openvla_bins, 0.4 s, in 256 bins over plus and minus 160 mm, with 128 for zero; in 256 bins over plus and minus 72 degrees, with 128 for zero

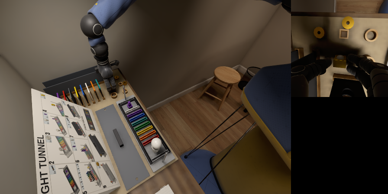R -229 -81 845, -6 55 83, 49 74 -46, 38, tips 0 -31 177, 15 29 178, -15 30 178. Base. Camera 663, 1 -62 -78

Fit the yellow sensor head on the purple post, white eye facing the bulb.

128 128 128 128 128 128 46 128 132 128 128 124 128 128 124 128 128 128 128
